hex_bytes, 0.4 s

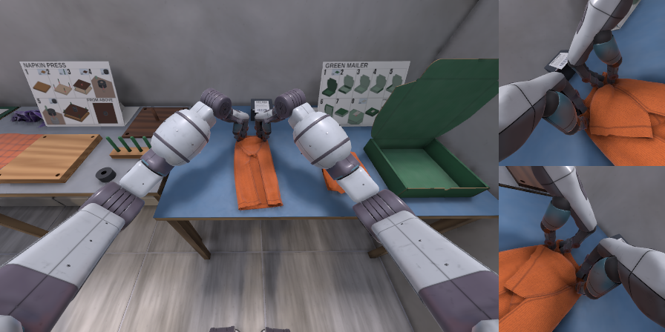R 66 528 631, 0 100 -1, -51 1 86, 8, tips 20 43 154, 30 72 155, 6 70 155. L -42 528 630, -1 100 -1, -50 -1 -87, 8, tips 20 -41 153, 30 -69 156, 6 -70 155. Base. Head 0 50. Camera 1351, 0 77 64, 100 0 0

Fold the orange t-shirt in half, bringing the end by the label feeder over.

80F7E77FC800800800FFF80083A8048017B27FB7FE7CB7FB80581E7FE800800800FED7FB7C280380282C7F57FF84D7FE800800800800800
